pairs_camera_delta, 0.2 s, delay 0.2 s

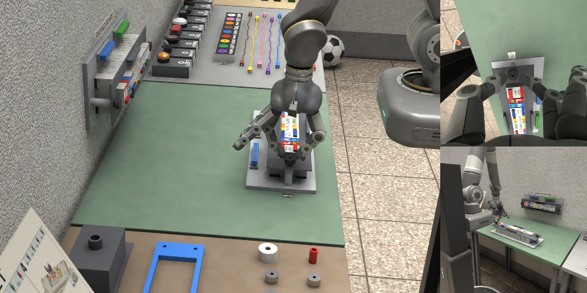R 161 6 1610, -5 89 46, -97 -15 19, 24, tips 0 -26 175, 30 116 164, 0 22 177, -30 113 167. Camera 837, 4 -89 -45

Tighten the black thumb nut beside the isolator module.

position x=+1 y=-3 z=-2 rotation rx=+1.8 ry=-42.6 rz=-22.3 grip=-15 thumb thumb_x=+0 thumb_y=+6 thumb_z=+0 index index_x=+0 index_y=+7 index_z=-7 middle middle_x=+0 middle_y=-7 middle_z=-1 ring ring_x=+0 ring_y=+12 ring_z=-10
